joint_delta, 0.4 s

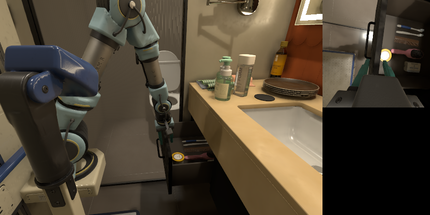R joints 74 25 16 137 26 6 -88, 399 -461 619, 25 -11 -96, 3 -99 13, 39. Torso joints 407. Camera -284 -369 1117, 90 -9 -42, -11 -99 -1

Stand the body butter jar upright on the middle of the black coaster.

R557480506404415668400527
